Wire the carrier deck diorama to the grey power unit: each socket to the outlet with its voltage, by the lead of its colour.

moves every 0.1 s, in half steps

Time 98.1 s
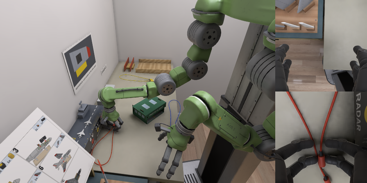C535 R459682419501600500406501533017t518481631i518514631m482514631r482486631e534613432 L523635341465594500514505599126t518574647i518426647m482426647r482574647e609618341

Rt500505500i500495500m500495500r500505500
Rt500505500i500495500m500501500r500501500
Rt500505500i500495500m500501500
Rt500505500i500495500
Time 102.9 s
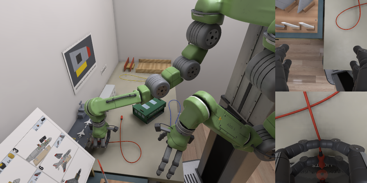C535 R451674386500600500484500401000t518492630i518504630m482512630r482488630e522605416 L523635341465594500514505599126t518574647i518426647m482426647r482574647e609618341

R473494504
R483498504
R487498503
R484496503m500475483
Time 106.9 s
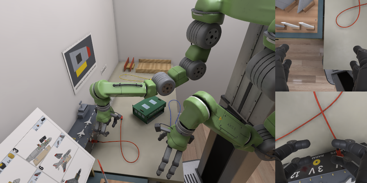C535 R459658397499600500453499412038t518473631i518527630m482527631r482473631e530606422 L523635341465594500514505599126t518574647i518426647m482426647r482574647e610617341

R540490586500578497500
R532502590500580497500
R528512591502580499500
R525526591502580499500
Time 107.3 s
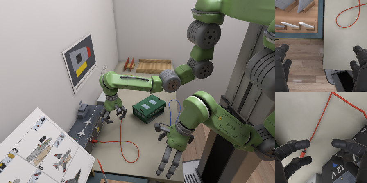C535 R466659417500600500411500454038t518473631i518527630m482527631r482473631e540607431 L523635341465594500514505599126t518574647i518426647m482426647r482574647e610617341

R524542586500576500500
R521552576500562500500
R519558564502540499500
R515554547503520500500
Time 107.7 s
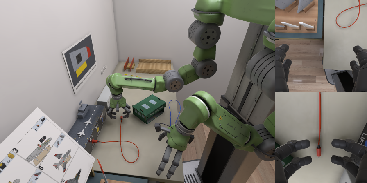C535 R470671432501600500400501492038t518473631i518527630m482527631r482473631e546611436 L523635341465594500514505599126t518574647i518426647m482426647r482574647e610617341

R513538528501508502500
R509520514
hold
hold
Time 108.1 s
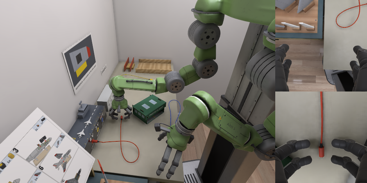C535 R471675435500600500400500494038t518473631i518527630m482527631r482473631e548613437 L523635341465594500514505599126t518574647i518426647m482426647r482574647e610617341

hold
hold
R500506500t500507500i500495500m500495500r500505500
R499516498
R502524499i500495500m500495500r500505500
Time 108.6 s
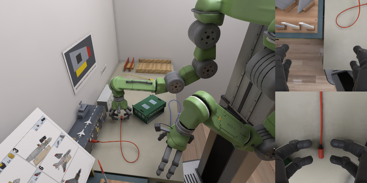C535 R470676435500600500400500494032t518477631i518525630m482525631r482475631e547614437 L523635341465594500514505599126t518574647i518426647m482426647r482574647e610617341

R502526499i500495500m500495500r500505500
R502524499i500495500m500495500r500505500
R503518500t500501500i500495500m500495500r500505500e500512500
R503508500t500502500i500495500m500495500r500505500e500512500 Le497500500
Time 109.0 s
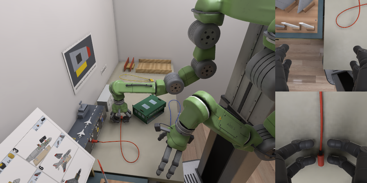C535 R470682434500600500400500494022t518480631i518518630m482518631r482482631e547616437 L523635341465594500514505599126t518574647i518426647m482426647r482574647e609618341

R503502500t500503500i500495500m500495500r500505500
Rt500504500i500495500m500495500r500505500
Rt500504500i500495500m500495500r500505500
Rt500504500i500495500m500499500r500502500
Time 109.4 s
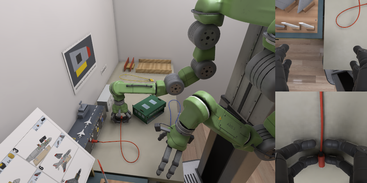C535 R471682434500600500400500494012t518485631i518512630m482514631r482487631e548616437 L523635341465594500514505599126t518574647i518426647m482426647r482574647e610618341

Rt500504500i500495500r500500499
Rt500504500i500495500m500500499r500500499
Rt500504500i500495500
Rt500504500i500495500
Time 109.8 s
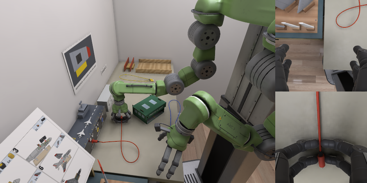C535 R470682434500600500400500494002t518489631i518507631m482514631r482486631e547616437 L523635341465594500514505599126t518574647i518426647m482426647r482574647e609618341

Rt500504500i500495500
Rt500505499i500494499
Rt500505499i500498499
Rt500504496i500493495m500494497r500506497
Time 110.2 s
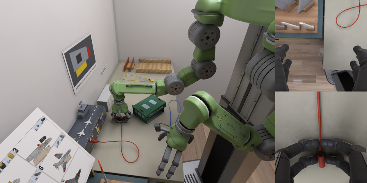C535 R470682434500600500400500494000t518491632i518506632m482514631r482486631e547616437 L523635341465594500514505599126t518574647i518426647m482426647r482574647e609618341

Rt500511491i500483487m500484491r500516491
R500496500t500516486i500474479m500476484r500524484
R500486500t500517487i500474479m500476483r500525483
R498470501500498500500i500476481r500524483
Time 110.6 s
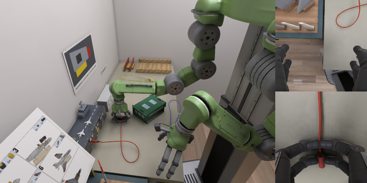C535 R470681434500600500400500494000t518493630i518503629m482511629r482488630e547616437 L523635341465594500514505599126t518574647i518426647m482426647r482574647e609618341

R497444505500488500500m500477484
R495422509500476500500
R497408521500454500500
R499406537500432500500
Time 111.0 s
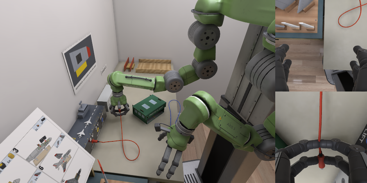C535 R469666437499600500403500475000t518493630i518503629m482511629r482488629e546612438 L523635341465594500514505599126t518574647i518426647m482426647r482574647e610618341

R501420561502422499500
R503444583500420497500
R503476598500420497500
R501506602502420499500
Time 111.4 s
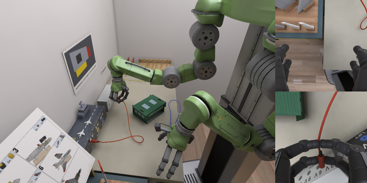C535 R469654453500600500434500425000t518493630i518503629m482511629r482488629e543609443 L523635341465594500514505599126t518574647i518426647m482426647r482574647e609618341

R496536596500422500500
R490558583500428500500
R487572560503446500500
R485574538503466503500
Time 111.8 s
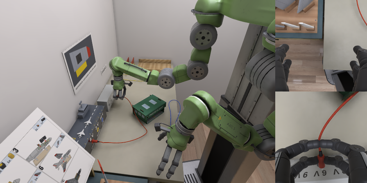C535 R467665471501600499479500402000t518493630i518503629m482511629r482488629e539614449 L523635342465594500514505599126t518574647i518426647m482426647r482574647e609618341

R489558522501484502500
R494536508
R497516500
hold
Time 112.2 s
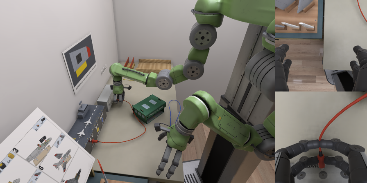C535 R465674474501600500486500401000t518493630i518503629m482511629r482488629e538617450 L523635342465594500514505599126t518574647i518426647m482426647r482574647e610618341

R502498499
R502498499501500502500
hold
hold
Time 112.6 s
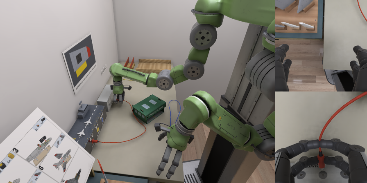C535 R465674474500600500487500401000t518493630i518504629m482511629r482488629e538617450 L523635342465594500514505599126t518574647i518426647m482426647r482574647e610618341

hold
hold
R489500499500506500500
R475500497500508500500
R475498497500506500500
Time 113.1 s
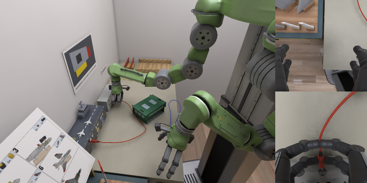C535 R461674474500600500483500401000t518493630i518504629m482511629r482488629e535616451 L523635342465594500514505599126t518574647i518426647m482426647r482574647e610618341

R482498500
R486498501
R486496501
R483494501
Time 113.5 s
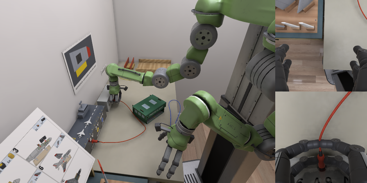C535 R459675474501600500482500402000t518493630i518503629m482511629r482488629e532614451 L523635342465594500514505599126t518574647i518426647m482426647r482574647e610618341

R478494502
R478496502
R481496502
R480496504
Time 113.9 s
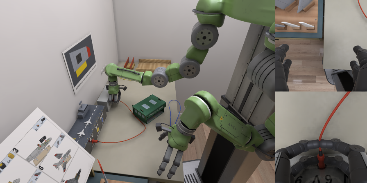C535 R458675474501600500482500402000t518493630i518503629m482511629r482488629e530613452 L523635341465594500514505599126t518574647i518426647m482426647r482574647e610618341

R481496502
R490496500
R500498500
R503500500r500524484
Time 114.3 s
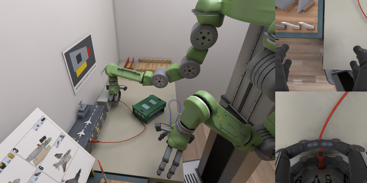C535 R458675474500600500482500402000t518493630i518504629m482511629r482488629e531614452 L523635342465594500514505599126t518574647i518426647m482426647r482574647e610618341

R504500499
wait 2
R502500499t500515489i500477482r500523484
Rt500509493i500485489m500484490r500517490
R500500500t500497499i500502497m500497497r500504497
Rt500488502i500514501m500507501r500494501
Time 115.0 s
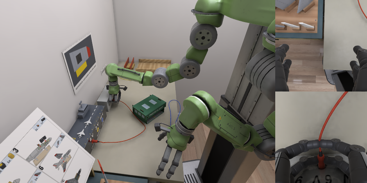C535 R458674474500600500482500402000t518492629i518504629m482511629r482488629e531614452 L523635342465594500514505599126t518574647i518426647m482426647r482574647e609618341

Rt500487501i500517501m500509501r500492501
Rt500488501i500516501m500509502r500492501
Rt500496500i500507501m500505501r500495501
Rt500501500i500501501m500501501r500499501
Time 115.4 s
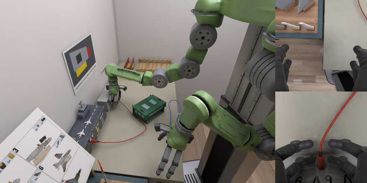C535 R458675474500600500482500402027t518479630i518521630m482520630r482480630e531614452 L522635342465594500514505599126t518574647i518426647m482426647r482574647e609618341

Rt500502500
Rm500499500r500501500
R502496499t500495500i500505500m500505500r500495500
R502494499t500489502i500511500m500510500r500489500
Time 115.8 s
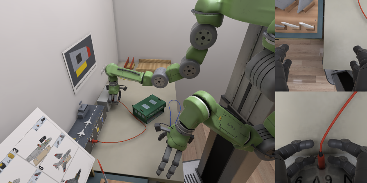C535 R458675474500600500482500402025t518479630i518521631m482521631r482479631e531614452 L523635342465594500514505599126t518574647i518426647m482426647r482574647e610618341

R502488499t500486504i500516505m500515505r500484505
R504482499t500486509i500515509m500515509r500485509
R506476498
R509470498t500496504
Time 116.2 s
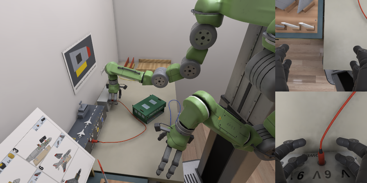C535 R458671474500600500482500402060t518463639i518538639m482538639r482462639e532613451 L523635342465594500514505599126t518574647i518426647m482426647r482574647e610618341

R510470500
R517474502t500499500
R530474509503504503500t501500500
R548466520508512506500t501500500
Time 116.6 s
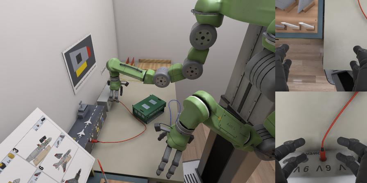C535 R461666475500600500482500402062t518462640i518539640m482539640r482461640e535613451 L523635342465594500514505599126t518574647i518426647m482426647r482574647e610618341

R558466530516524513500t500499500
R556474537522540521500
R549484538524552527500
R541490534523558528500
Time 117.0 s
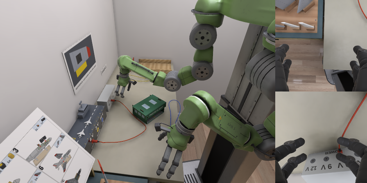C535 R473660483487598517454509412062t518461640i518539640m482539640r482461640e551619447 L523635342465594500514505599126t518574647i518426647m482426647r482574647e610617341

R534494535520560528500
R530498537517560530500
R530500540517558533500
R530500540518558534500
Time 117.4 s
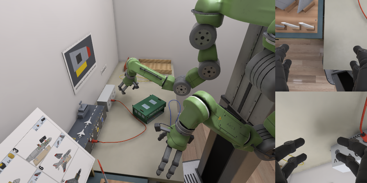C535 R479659492478590538419504442063t518461640i518539640m482539640r482461640e563623443 L523635341465594500514505599126t518574647i518426647m482426647r482574647e609618341

R529500541518558537500
R527502542517556540500
R525500547515554540500
R528500550512556540500
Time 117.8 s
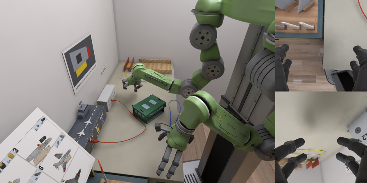C535 R485659502474577558404483480063t518461640i518539640m482539640r482461640e572626439 L523635341465594500514505599126t518574647i518426647m482426647r482574647e609618341

R527500552499558537500
R529500551484558531500
R528498550473558527500
R528498550465556524500
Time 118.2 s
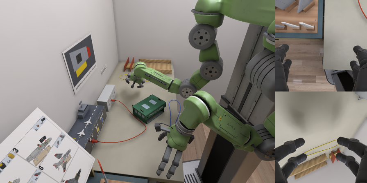C535 R491659514483578561411461525063t518461640i518539640m482539640r482461640e569625441 L523635341465594500514505599126t518574647i518426647m482426647r482574647e609618341

R526498551462556520500
R528500550463556518500
R528502550464558516500
R527502552466558515500
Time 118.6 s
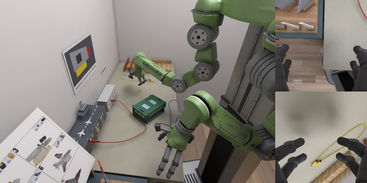C535 R497660524493590542438463569063t518461640i518539640m482539640r482461640e560621450 L523635342465594500514505599126t518574647i518426647m482426647r482574647e609618341

R529506554467560514500
R530510553468560511500
R534514555465558508500
R537520558463554505500
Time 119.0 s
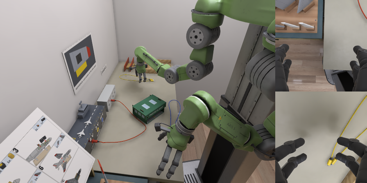C535 R503663535499598520478481596063t518461640i518539640m482539640r482461640e552614465 L523635342465594500514505599126t518574647i518426647m482426647r482574647e609618341

R539526561467544504500
R541534559476530502500
R536534548487518500500
R527526530
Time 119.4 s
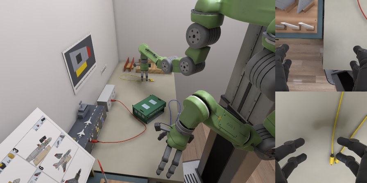C535 R511670548500600500503500600063t518461640i518539640m482539640r482461640e550607481 L523635342465594500514505599126t518574647i518426647m482426647r482574647e609618341

R514514514
hold
hold
hold
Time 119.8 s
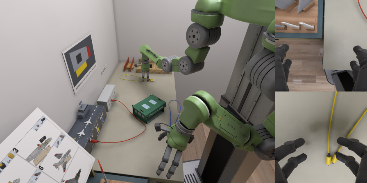C535 R513672550500600500503500600063t518461640i518539640m482539640r482461640e550608482 L523635342465594500514505599126t518574647i518426647m482426647r482574647e610618341

hold
hold
hold
R500498497
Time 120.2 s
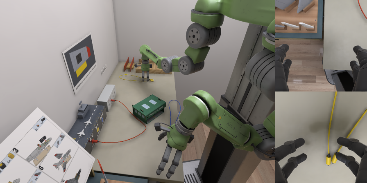C535 R513672550500600501503499600063t518461640i518539640m482539640r482461640e550608482 L523635342465594500514505599126t518574647i518426647m482426647r482574647e609618341

hold
R500498497
hold
hold
R503506495
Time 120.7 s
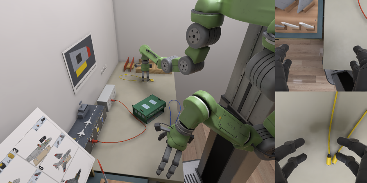C535 R513672549500600501503499600063t518461640i518539640m482539640r482461640e550608482 L523635342465594500514505599126t518574647i518426647m482426647r482574647e609618341

R505514493
R505524493
R503526495
R502526496
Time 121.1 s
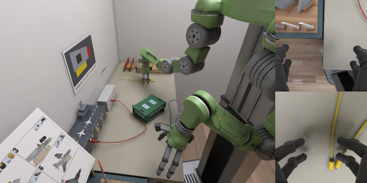C535 R513677548501600500503500600063t518461640i518539640m482539640r482461640e551609481 L523635342465594500514505599126t518574647i518426647m482426647r482574647e609618341

R502518496498502501500
R499510486500506500500
R497502474500508500500
R495498468501508502500
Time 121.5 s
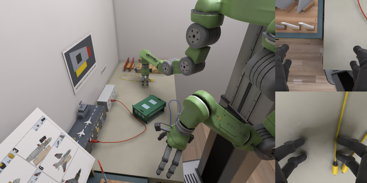C535 R513680545500600500507500600063t518461640i518539640m482539640r482461640e551611479 L523635342465594500514505599126t518574647i518426647m482426647r482574647e609618341

R496496467501510502500
R496498467500510500500
R494500471500510500500
hold
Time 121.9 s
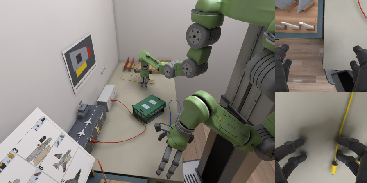C535 R511679539500600501514499599063t518461640i518539640m482539640r482461640e552613473 L523635342465594500514505599126t518574647i518426647m482426647r482574647e609618341

R500500497
R501498502
hold
hold
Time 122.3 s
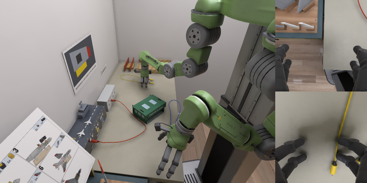C535 R511680539500600501515499599063t518461640i518539640m482539640r482461640e552613473 L523635342465594500514505599126t518574647i518426647m482426647r482574647e609618341

R502498499
R503498500500502500500t500502498i500497496m500497496r500503496
R509500511500506500500t500506493i500495493m500495493r500505493
R515502519500512500500i500495493m500495493r500505493
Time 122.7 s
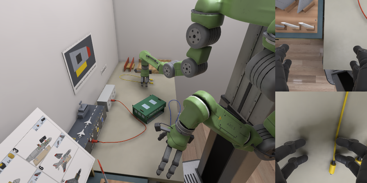C535 R512680541500600501518499598054t518465635i518535635m482535635r482465635e552612474 L523635342465594500514505599126t518574647i518426647m482426647r482574647e609618341

R522504518500514500500i500495494m500495494r500505494
R527506511500512500500t500501498i500495497m500495497r500505497
R529508504500508500500i500495498m500495498r500505498
R528506500500506500500t500502498m500496500
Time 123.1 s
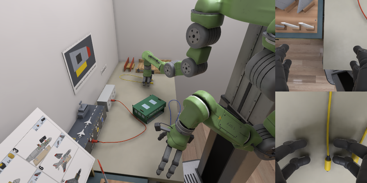C535 R518682543500600500526500597046t518467632i518529631m482529631r482471631e554612476 L523635342465594500514505599126t518574647i518426647m482426647r482574647e609618341

R523502499t500503499i500495500m500495500r500505500
R518500500t500504499i500495500m500495500r500505500
R513500503t500504500i500495500m500495500r500505500
R505500503t500504500i500495500m500495500r500505500
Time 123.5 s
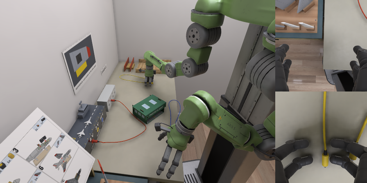C535 R521682544500600500526500596036t518472631i518524631m482524631r482476631e556613475 L523635342465594500514505599126t518574647i518426647m482426647r482574647e609618341

R501498504t500505500i500495500m500495500r500505500
R501498504t500505500i500495500m500495500r500505500
R504498505t500505500i500495500m500495500r500505500
R504498505t500504500i500495500m500495500r500505500
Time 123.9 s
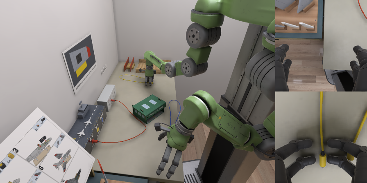C535 R521682545500600500526500596026t518477631i518519631m482519631r482481631e555613476 L523635342465594500514505599126t518574647i518426647m482426647r482574647e609618341

Rt500504500i500495500m500495500r500505500
Rt500504499i500495500m500495500r500505500
Rt500505499i500495500m500495500r500505500
Rt500505500i500495500m500495500r500505500
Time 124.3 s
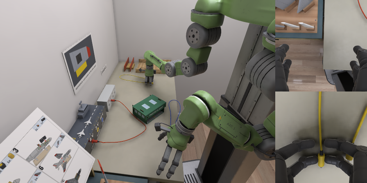C535 R521682545500600500526500596015t518482630i518513631m482513631r482486631e555613477 L523635342465594500514505599126t518574647i518426647m482426647r482574647e609618341

Rt500504500i500495500m500500499r500500499
Rt500504500i500495500m500501499r500499499
Rt500505500i500495500
Rt500505500i500495500
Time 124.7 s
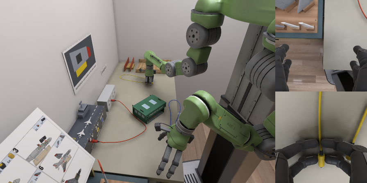C535 R521682545500600500526500596002t518489631i518507631m482514631r482486630e555613477 L523635342465594500514505599126t518574647i518426647m482426647r482574647e609618341

Rt500504500i500495500
Rt500504500i500495500
Rt500505499i500495499
Ri500498499
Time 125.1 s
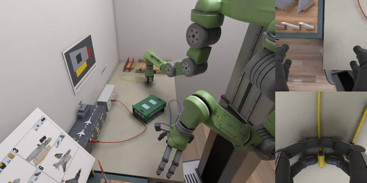C535 R521682545500600500526500596000t518491632i518505632m482514630r482486630e555613477 L523635342465594500514505599126t518574647i518426647m482426647r482574647e609618341

Rt500504497i500492495m500494498r500506498
Rt500511491i500482487m500484491r500515491
Rt500516487i500474479m500477485r500523485
Rt500518486i500473477m500476483r500524483
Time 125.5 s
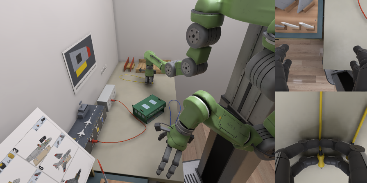C535 R521682545500600500526500596000t518491631i518505632m482511629r482488630e555613477 L523635342465594500514505599126t518574647i518426647m482426647r482574647e609618341

R502496499
R500486497
R499472496
R497448490500498500500
